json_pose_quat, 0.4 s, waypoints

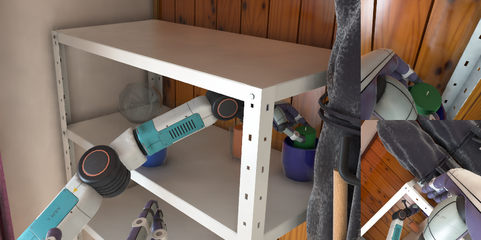R 337 -71 236, -22 98 5, 96 20 22, 93, tips 15 -10 122, 21 103 119, 4 105 123, -13 105 119, -28 101 98. L 675 523 119, 78 -29 -56, -41 -90 -11, 25, tips 15 -15 122, 15 -75 123, 7 -33 76, -8 -29 69, -17 -31 61. Camera 454 -473 516, -8 93 -35, 100 8 0
{"right": {"position": [0.337, -0.071, 0.236], "rotation": [0.512, -0.369, -0.581, -0.514], "gripper": 0.093, "thumb": [0.015, -0.010, 0.122], "index": [0.021, 0.103, 0.119], "middle": [0.004, 0.105, 0.123], "ring": [-0.013, 0.105, 0.119], "little": [-0.028, 0.101, 0.098]}, "left": {"position": [0.675, 0.523, 0.119], "rotation": [0.051, 0.857, -0.213, 0.467], "gripper": 0.025, "thumb": [0.015, -0.015, 0.122], "index": [0.015, -0.075, 0.123], "middle": [0.007, -0.033, 0.076], "ring": [-0.008, -0.029, 0.069], "little": [-0.017, -0.031, 0.061]}}

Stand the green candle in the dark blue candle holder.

{"right": {"position": [0.338, -0.071, 0.236]}, "left": {"position": [0.676, 0.523, 0.119], "gripper": 0.026, "thumb": [0.015, -0.013, 0.122], "index": [0.015, -0.077, 0.123], "ring": [-0.008, -0.029, 0.068], "little": [-0.016, -0.031, 0.061]}}
